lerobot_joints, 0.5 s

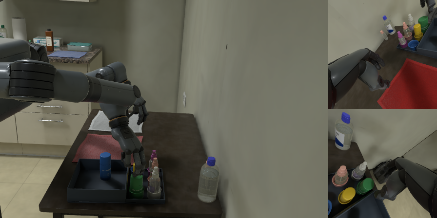R joints 95 33 -95 88 -113 88 -60, 551 -17 884, 0 1 -100, 73 -69 -1, 54, tips 17 11 124, 27 82 125, 6 82 124, -13 40 66. L joints -12 49 7 136 47 -77 14, 462 325 904, -1 -1 -100, -97 24 0, 45, tips 17 -16 124, 26 -77 125, 6 -77 124, -13 -40 66. Torso joints 620. Base. Camera 772 -873 1420, -14 93 -35, 98 17 6
{"right_j1.pos": 94.6, "right_j2.pos": 33.2, "right_j3.pos": -94.5, "right_j4.pos": 87.7, "right_j5.pos": -113.0, "right_j6.pos": 87.6, "right_j7.pos": -59.7, "right_grip.pos": 56, "right_thumb_x.pos": 16.5, "right_thumb_y.pos": 11.3, "right_thumb_z.pos": 123.8, "right_index_x.pos": 26.7, "right_index_y.pos": 81.5, "right_index_z.pos": 124.9, "right_middle_x.pos": 5.6, "right_middle_y.pos": 81.9, "right_middle_z.pos": 124.3, "right_ring_x.pos": -13.1, "right_ring_y.pos": 39.9, "right_ring_z.pos": 66.4, "left_j1.pos": -12.3, "left_j2.pos": 48.6, "left_j3.pos": 7.2, "left_j4.pos": 136.1, "left_j5.pos": 46.9, "left_j6.pos": -76.8, "left_j7.pos": 13.7, "left_grip.pos": 46, "left_thumb_x.pos": 16.5, "left_thumb_y.pos": -15.9, "left_thumb_z.pos": 123.6, "left_index_x.pos": 26.3, "left_index_y.pos": -77.2, "left_index_z.pos": 125.0, "left_middle_x.pos": 5.6, "left_middle_y.pos": -76.7, "left_middle_z.pos": 124.2, "left_ring_x.pos": -13.1, "left_ring_y.pos": -40.0, "left_ring_z.pos": 66.2, "t1.pos": 620.4, "forward.pos": 0.0, "left.pos": 0.0, "turn_left.pos": 0.0}

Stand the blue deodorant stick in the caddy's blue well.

{"right_j1.pos": 94.3, "right_j2.pos": 32.8, "right_j3.pos": -94.6, "right_j4.pos": 86.6, "right_j5.pos": -113.0, "right_j6.pos": 87.2, "right_j7.pos": -60.3, "right_grip.pos": 57, "right_thumb_x.pos": 16.6, "right_thumb_y.pos": 10.7, "right_thumb_z.pos": 123.8, "right_index_x.pos": 26.9, "right_index_y.pos": 81.7, "right_index_z.pos": 124.9, "right_middle_x.pos": 5.6, "right_middle_y.pos": 81.3, "right_middle_z.pos": 124.3, "right_ring_x.pos": -13.3, "right_ring_y.pos": 40.7, "right_ring_z.pos": 65.8, "left_j1.pos": -11.5, "left_j2.pos": 48.8, "left_j3.pos": 6.6, "left_j4.pos": 135.4, "left_j5.pos": 46.9, "left_j6.pos": -76.8, "left_j7.pos": 13.9, "left_grip.pos": 46, "left_thumb_x.pos": 16.6, "left_thumb_y.pos": -15.4, "left_thumb_z.pos": 123.6, "left_index_x.pos": 26.7, "left_index_y.pos": -78.1, "left_index_z.pos": 124.9, "left_middle_x.pos": 5.6, "left_middle_y.pos": -76.8, "left_middle_z.pos": 124.2, "left_ring_x.pos": -13.3, "left_ring_y.pos": -40.1, "left_ring_z.pos": 65.5, "t1.pos": 620.4, "forward.pos": -97.0, "left.pos": -7.9, "turn_left.pos": 10.1}
